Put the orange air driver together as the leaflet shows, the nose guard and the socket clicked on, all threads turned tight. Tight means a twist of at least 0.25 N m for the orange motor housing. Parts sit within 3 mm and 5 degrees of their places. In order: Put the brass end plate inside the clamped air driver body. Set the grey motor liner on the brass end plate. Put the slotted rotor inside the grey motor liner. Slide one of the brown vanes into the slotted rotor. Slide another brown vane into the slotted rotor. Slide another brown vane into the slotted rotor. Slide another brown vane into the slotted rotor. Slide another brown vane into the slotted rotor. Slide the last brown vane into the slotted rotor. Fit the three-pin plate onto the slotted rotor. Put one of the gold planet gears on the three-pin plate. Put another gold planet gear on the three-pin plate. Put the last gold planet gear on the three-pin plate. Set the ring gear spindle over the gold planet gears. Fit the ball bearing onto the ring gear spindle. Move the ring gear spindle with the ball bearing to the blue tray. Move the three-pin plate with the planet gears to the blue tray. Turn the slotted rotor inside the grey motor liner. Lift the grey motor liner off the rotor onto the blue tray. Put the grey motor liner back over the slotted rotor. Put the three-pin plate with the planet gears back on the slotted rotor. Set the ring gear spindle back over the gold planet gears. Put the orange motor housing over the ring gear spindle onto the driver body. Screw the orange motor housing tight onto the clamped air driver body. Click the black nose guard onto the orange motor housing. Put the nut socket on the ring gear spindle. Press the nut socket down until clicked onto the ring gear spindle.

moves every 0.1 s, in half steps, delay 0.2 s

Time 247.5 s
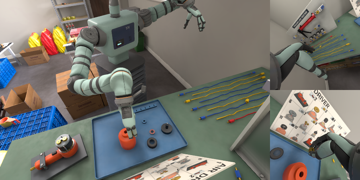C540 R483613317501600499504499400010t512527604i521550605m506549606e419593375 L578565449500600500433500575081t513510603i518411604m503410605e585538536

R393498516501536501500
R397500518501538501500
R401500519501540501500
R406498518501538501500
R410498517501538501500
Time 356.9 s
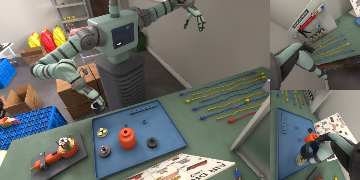C540 R442610353500600500583500445051t513507605i520571605m505570605e363584403 L578565449500600500433500575081t513510603i518411604m503410605e585538536

R417496429
R416498431e507508493
R418500431499500501500
R422508435t500520497
R432516443
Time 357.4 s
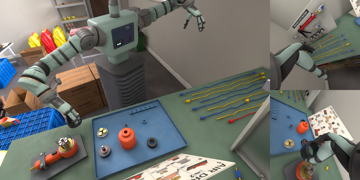C540 R420609333501600501584499446051t513507605i520571605m505570605e362584404 L578565448500600500433500575081t513510603i518411604m503410605e585538536

R456526464
R479530486
R493520498
R499502501499500501500
hold
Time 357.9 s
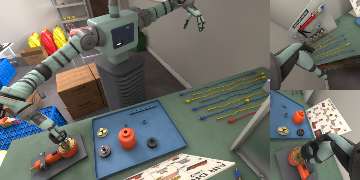C540 R407616322501600501584500446051t512507604i520571605m505570605e366586401 L578565448500600500433500575081t513510603i518411604m503410605e585538536

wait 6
R501494504
hold
R500494506
hold
hold
hold
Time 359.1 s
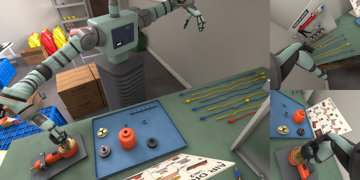C540 R407616322500600500584500446051t512507604i520571605m505570605e366587401 L578565448500600500433500575081t513510603i518411604m503410605e585538536

R503496503
R503498503501500501500
R501498504
hold
R500498503
R500498503
